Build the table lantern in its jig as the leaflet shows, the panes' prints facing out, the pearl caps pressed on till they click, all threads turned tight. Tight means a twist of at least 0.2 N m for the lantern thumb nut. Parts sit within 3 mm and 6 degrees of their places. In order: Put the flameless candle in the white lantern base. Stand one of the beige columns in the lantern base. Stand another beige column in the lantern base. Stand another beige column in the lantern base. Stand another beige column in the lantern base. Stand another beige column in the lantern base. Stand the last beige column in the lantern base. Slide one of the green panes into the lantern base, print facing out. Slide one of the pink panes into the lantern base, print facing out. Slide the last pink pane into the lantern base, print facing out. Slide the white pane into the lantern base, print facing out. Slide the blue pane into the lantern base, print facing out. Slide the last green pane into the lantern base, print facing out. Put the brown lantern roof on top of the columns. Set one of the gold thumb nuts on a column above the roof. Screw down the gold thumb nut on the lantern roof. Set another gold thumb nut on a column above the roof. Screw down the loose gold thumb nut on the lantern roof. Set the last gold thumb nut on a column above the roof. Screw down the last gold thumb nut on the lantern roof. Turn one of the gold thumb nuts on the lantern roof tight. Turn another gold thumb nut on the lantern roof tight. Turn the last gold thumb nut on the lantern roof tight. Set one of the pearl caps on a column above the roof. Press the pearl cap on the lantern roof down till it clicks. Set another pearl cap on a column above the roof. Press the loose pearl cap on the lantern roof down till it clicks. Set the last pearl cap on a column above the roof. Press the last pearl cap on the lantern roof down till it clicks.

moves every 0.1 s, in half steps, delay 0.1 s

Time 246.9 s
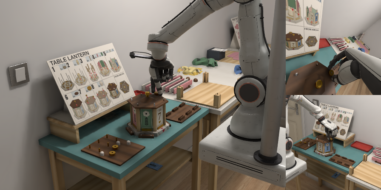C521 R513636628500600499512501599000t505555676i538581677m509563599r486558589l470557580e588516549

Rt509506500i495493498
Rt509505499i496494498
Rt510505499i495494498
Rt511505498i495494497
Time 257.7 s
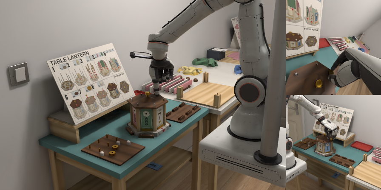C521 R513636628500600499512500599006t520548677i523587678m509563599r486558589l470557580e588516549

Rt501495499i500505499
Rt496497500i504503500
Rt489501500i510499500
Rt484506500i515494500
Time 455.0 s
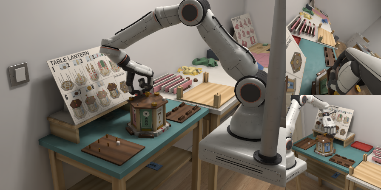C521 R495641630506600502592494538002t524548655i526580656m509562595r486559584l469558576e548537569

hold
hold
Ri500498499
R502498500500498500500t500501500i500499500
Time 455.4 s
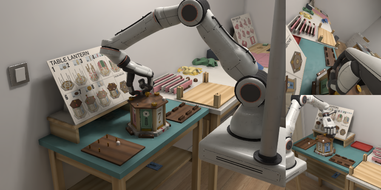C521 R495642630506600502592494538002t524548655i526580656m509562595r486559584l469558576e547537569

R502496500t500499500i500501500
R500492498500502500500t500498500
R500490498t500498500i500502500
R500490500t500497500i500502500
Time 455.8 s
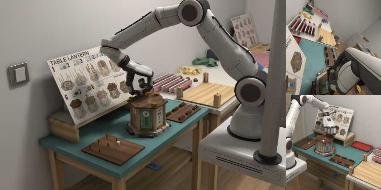C521 R495641630506600502592494538004t524547655i526582657m509562595r486559584l469558576e547537569

Rt500497500i499503500
Rt500499500i499504500m500500503r500500503l501498503
Rr500501505l501498504
Rt500501500m500500503r500500505l501498504
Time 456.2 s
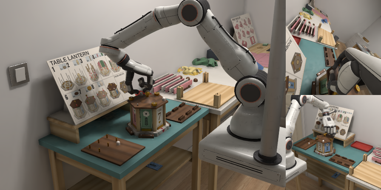C521 R495640630506600502592494538008t524545655i525587657m509562597r486559587l470556579e547537569

Rt500505500i500496500m499500508r500498507l501499506
Rt500506500i501494500
Rl500500503
Rt500503500i501494499
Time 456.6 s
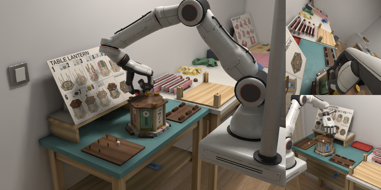C521 R495640630506600502592494538000t524550655i526582657m509562604r486557594l470555585e547537569

Rt500503500i500494500m500500501
Rt500503500i500494500
Rt500501499i500497498
R502504498t501506496i502493495m500500497r500501497l501501497
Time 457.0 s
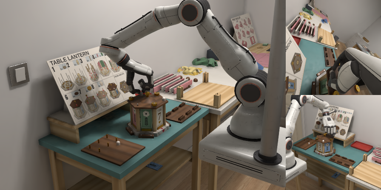C521 R495640630506600502592494538000t524551656i526580658m509561605r486557594l469555585e548537569

R502508498t502511493i503488492m500500495r500500496l501501496
R502508500t502513493i503487492r500500496
R502508500t502513494m500500495r500500496l501501496
R502510500m500500496r500500496
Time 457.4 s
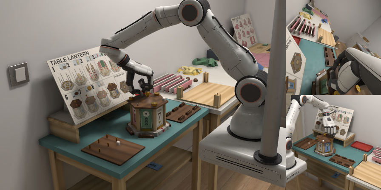C521 R495641630506600502592494538000t524551654i527580657m509561599r486557589l470556580e547537569

Rt502512495m500500496r500501496l501501497
Rm500500496r500501496l500501497
R502510500500500500500m500500496r500501496l500501497
Rm500500496r500501496l500501497
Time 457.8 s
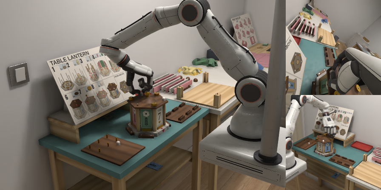C521 R495641630505600502592494538000t524551654i527580657m509562594r486558585l470558576e547537569

Rm500501496r499501496l500501497
hold
R502512498m500502498r499502498l500501498
hold
R502510498
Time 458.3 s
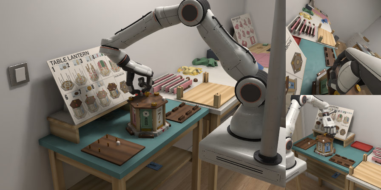C521 R495641630505600502592494538000t524551654i527581656m509564589r485560580l469560572e547537569

hold
hold
R502512500
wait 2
R502500500500500500500
hold
R502500500
hold
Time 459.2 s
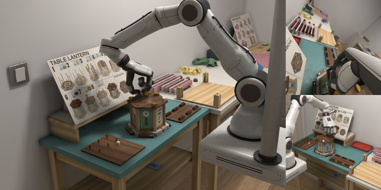C521 R495641630505600502592494538000t524552654i527580657m509564589r485560580l469560572e548537568

R502498500
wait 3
R502506500t502509496i501490495
R504512498500502500500t501503499i500497499r501500500l499500500
Rt500499500i500501500
R504512498498502498500t500498500i500502500
R504510500498504498500t500498500i500503500
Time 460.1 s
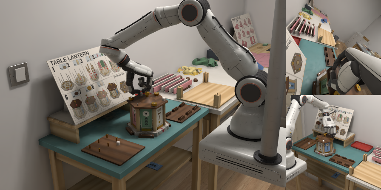C521 R495641630505600503593494537000t524551654i527581657m509564589r486560580l468560572e547537569

R502498500500504500500t500497500i500503500r499500500l501500500
R502472498t500493501i499507500m500499503r499499502l501500502
R502446496t500491501i498509500m500499508r499499505l502496504
R495426482500506500500t500494501m500499508r500499505l501498504
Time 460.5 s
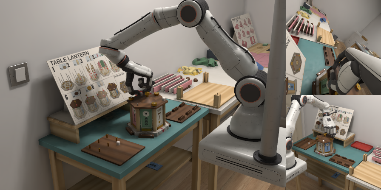C521 R495638630506600502593494535009t524545654i526587656m509563591r486560581l468559573e548536568

R487426461500512500500m500500509r500498509l501498507
R474456436500520500500i499501500m500500508
R465494418498526500500m500499506r500499507l500500504
R462524409498530500500m500500503r500500503l501500502
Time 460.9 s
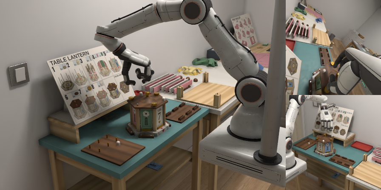C521 R492626622505600502596494527015t524541655i525593657m509562602r486557590l469556580e548535565

R464536409498530500500m500500502r500500502l501500502
R466538412498528500500r500500501l501500502
R464538411498528500500l500499502
R464540411498530502500
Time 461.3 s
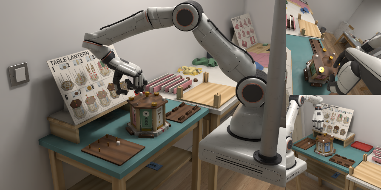C521 R482634600506600501600494502015t524541655i524593657m509562605r486557593l470556583e538543562

R466540412498528502500l501499501
R468544416496526502500
R469554424496524502500
R476566438498522502500
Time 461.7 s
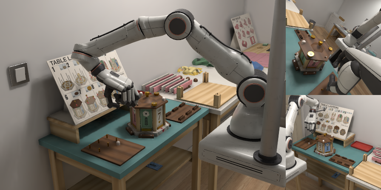C521 R474643581507600500598493482015t524541655i524593657m509562605r486557594l470555584e531550559

R481574451498516502500
R488578465496510504500
R491580477498508504500
R497566490
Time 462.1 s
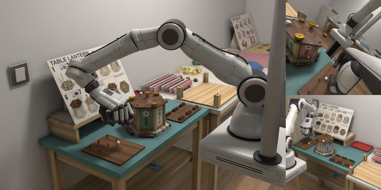C521 R470660572507600500595493471015t524541655i524593657m509562605r486557594l470555584e525558558

R500548496
R502526500
hold
R504498500498500502500
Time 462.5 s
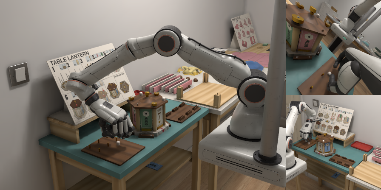C521 R469669571506600499595494470015t524541655i524593657m509562605r486557594l470555584e523561558

hold
hold
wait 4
R502500500
R502502500
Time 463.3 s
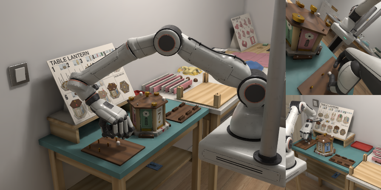C521 R469669570506600498595494470015t524541655i524593657m509562605r486557594l470555584e523561558

R502506500
R502510500
R502510500
R502508502
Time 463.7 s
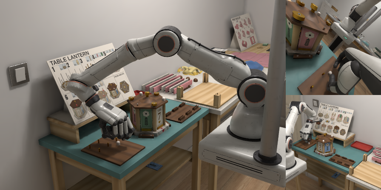C521 R469671570506600498595494470015t524541655i524593657m509562605r486557594l470555584e523562558

R502508502
R502510500
R502508500
R504508500
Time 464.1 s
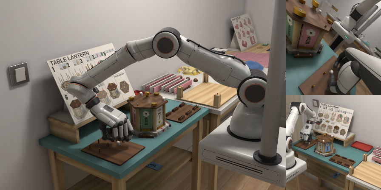C521 R469674571506600498595494470015t524541655i524593657m509562605r486557594l470555584e522564558

R504510500
R502510500
R502506500
R502504500
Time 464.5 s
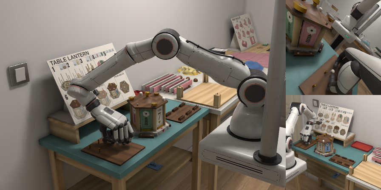C521 R469676571506600498595494470015t524541655i524593657m509562605r486557594l470555584e521565558

R502504500
R502504500
R504498500
hold
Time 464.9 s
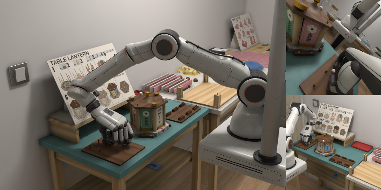C521 R469677571506600499595494470014t524542654i524593657m509562605r486557594l470555584e521565558

Rt501499500
R502498500
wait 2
Rt500504500i501495500
R502498500500502500500t500505500
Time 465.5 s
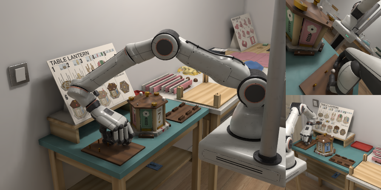C521 R469677571506600498595494470014t525541654i524592657m509562605r486557594l470555584e521565558

R502498500500504500500i501495500
Ri500495500
R504498500500502500500t500501500i500495500
R504498500500504500500t499502500i500495500
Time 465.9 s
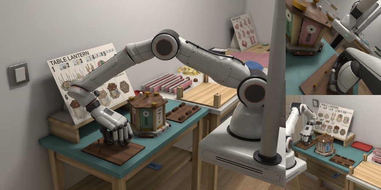C521 R469677570506600498594494468006t525546654i525585657m509562605r486557594l470555584e521565559

Rt500503500i501495500
Rt500504500i501495500
Rt500504500i500494500
Rt500501499i500498498m500500499r500500499l500500499
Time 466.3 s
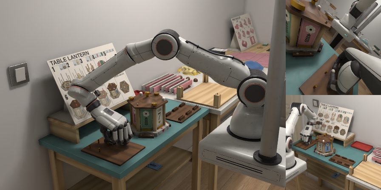C521 R470677571506600498594494467002t524548655i526582658m509562605r486557594l470555584e521565559

Rt500502498i500498497m500500496r500500496l500501497
R502500500500502500500m500500495l501500496
R502498500t501504499i501496499m500500495r500500496l501501496
R502492500m500500495r500500496l501501496
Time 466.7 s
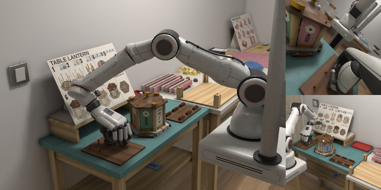C521 R469677571506600498594493466002t524548654i526581656m509562600r486557590l470556580e521565559

R502472500
R506446504m500500496r500501497l500501497
R511424513
R521414521500498500500m500501498r500502498
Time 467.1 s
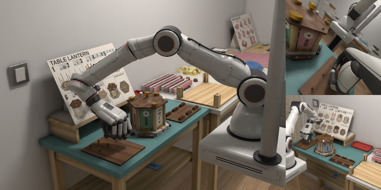C521 R470666572506600498594494466002t524548655i526580657m509562595r486558586l470557577e525559559

R532414536
R539420547500498498500
R545426553500498498500
R546428555
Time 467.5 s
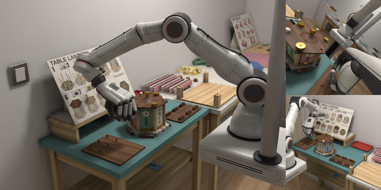C521 R477649581504600498595495468002t524548655i526580657m509563594r486559585l470557576e534547561

R546430555500498496500
R546434555
R546452555502498496500
R545476553502498498500
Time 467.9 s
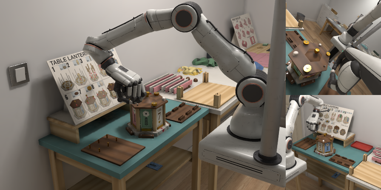C521 R487635593505600498595495469002t524548655i526580657m509563594r486559585l470557576e542539564

R530508536
R513530515
R504526502
R504508498
